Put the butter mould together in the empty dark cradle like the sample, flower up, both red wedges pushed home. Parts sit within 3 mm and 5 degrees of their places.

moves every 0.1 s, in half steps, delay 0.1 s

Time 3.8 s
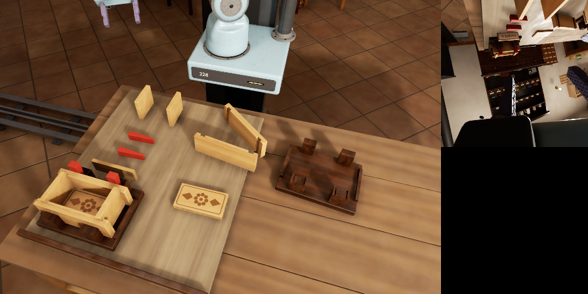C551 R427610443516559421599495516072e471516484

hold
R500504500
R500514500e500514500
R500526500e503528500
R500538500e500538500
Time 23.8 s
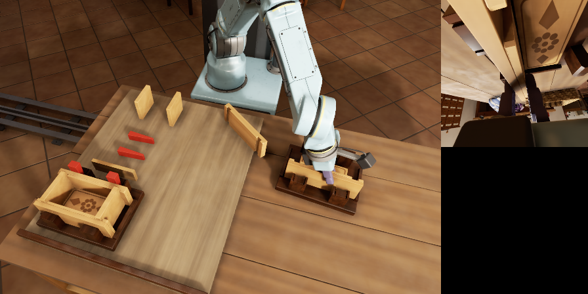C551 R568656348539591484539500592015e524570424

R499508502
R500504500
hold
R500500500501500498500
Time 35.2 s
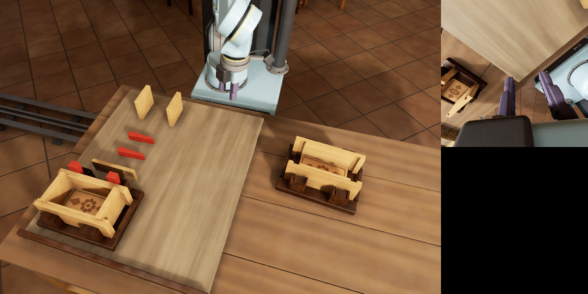C551 R504635401493600493434501575035e508546477

R396514545484452518500
R397516543484452515500
R405520540482456511500
R412524538482460511500
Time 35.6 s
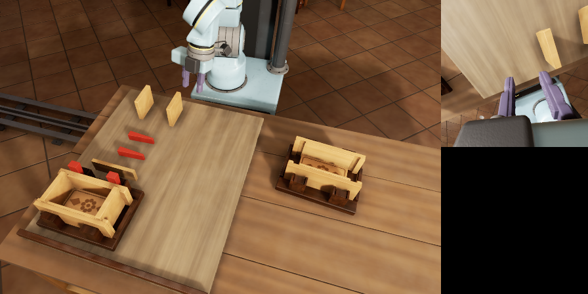C551 R482638410488597477412501547035e507545489

R433528529487468510500
R456528520490480505500
R477520509496490502500
hold
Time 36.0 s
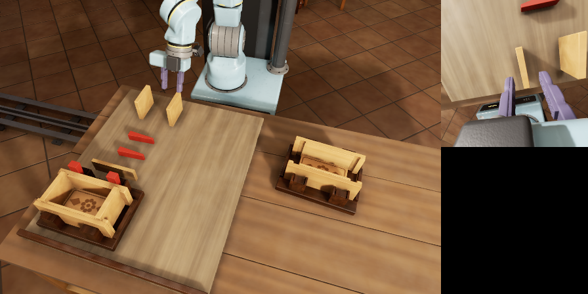C551 R471643415489594468405500532035e505545490

R499502502
hold
hold
R501510498
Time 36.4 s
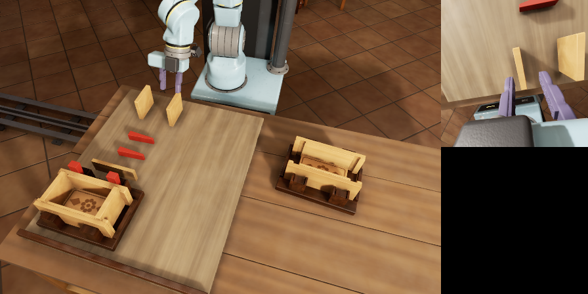C551 R471643415489594468405500532035e505545490

R500524497
R500536494
R498544493
R497546492498500499500
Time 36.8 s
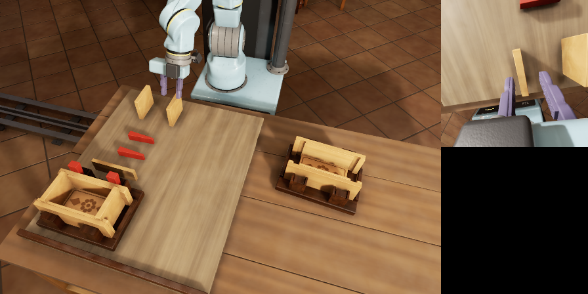C551 R471651414489594468405500532035e504546483

R495546493
R495532496
R496516499
R497504500
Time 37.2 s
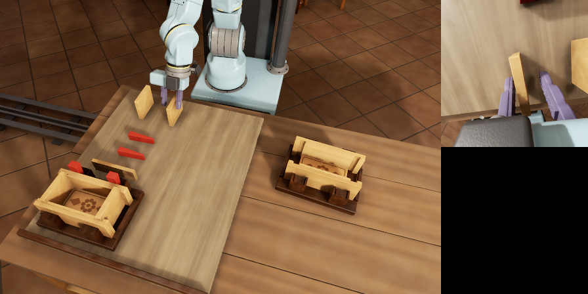C551 R470658413489594468405500532035e502546475

hold
hold
R500500500500500500466
hold
hold
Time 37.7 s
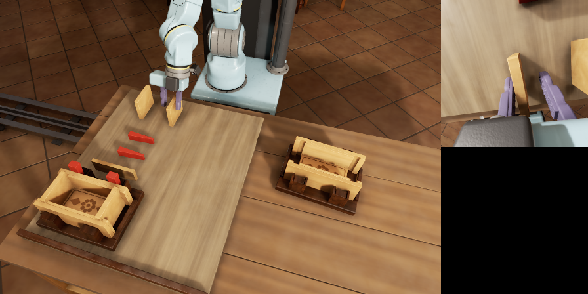C551 R470658413489594467405500532031e502546475

hold
hold
hold
hold
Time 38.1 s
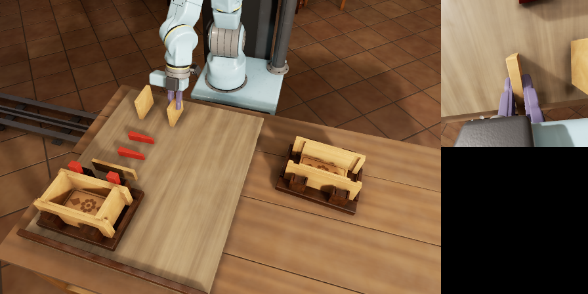C551 R470658413489594467405500532011e502546475

hold
R500478500
R504456498
R527442487
R554440470
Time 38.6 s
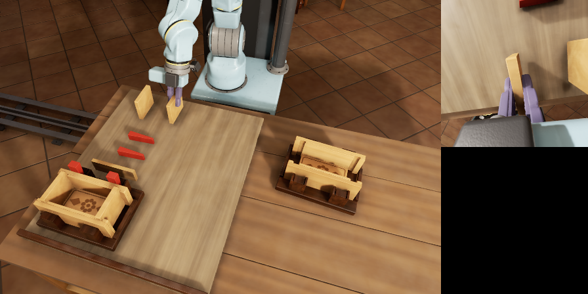C551 R471652413490594467405500532011e504546482

R576448460502502501500
R587464454
R593474450500502500500
R594478452498502499500
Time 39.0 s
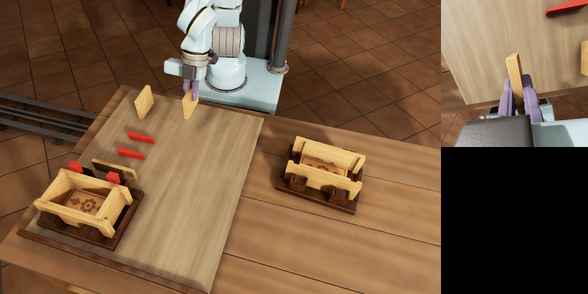C551 R488642404488594468405499533011e506545485

R596482450498502499500
R594484449
R593486450500502500500
R596488450
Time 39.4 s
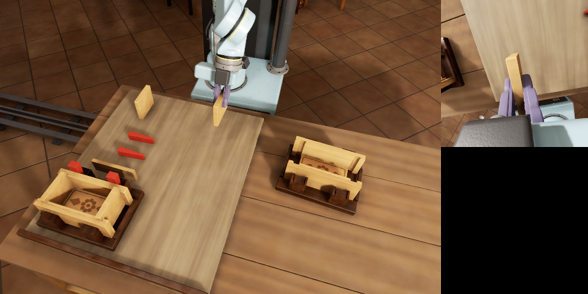C551 R509637393488594468406500534011e509546477

R596488450498502499500
R594490452
R596492450
R594492449500502500500
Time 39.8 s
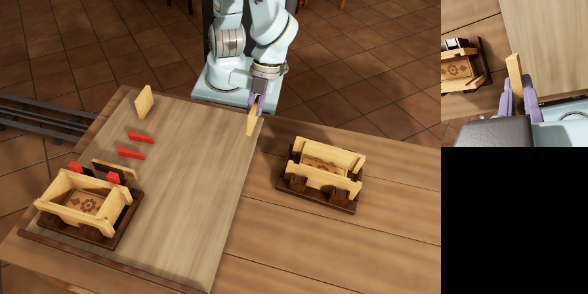C551 R530635382488594468406500535011e514548465

R594492449
R594496452500502500500
R596498450498502499500
R596498450498502499500
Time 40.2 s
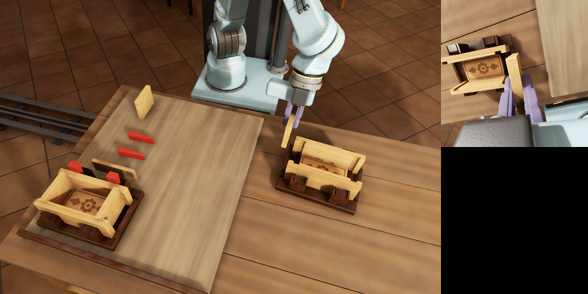C551 R550634371487594469407499537011e523554451

R593500450
R596502450500502500500
R593508450
R587512454
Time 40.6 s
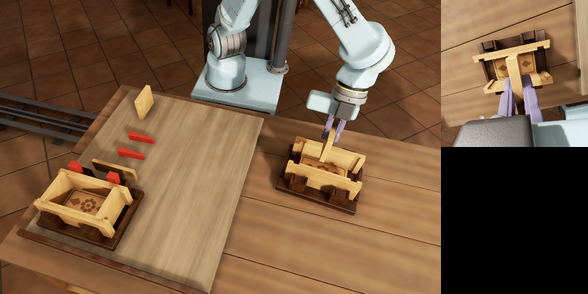C551 R571634360486594469408499538011e535563438

R567518465498502499500
R546522477
R520514489
R505504497
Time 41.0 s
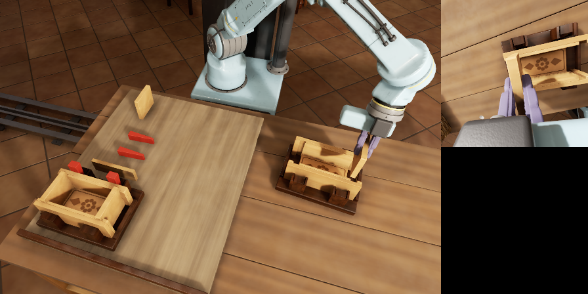C551 R584638353486594469408500539011e543570432

hold
hold
R500508506500498500500
R504514511500496500500
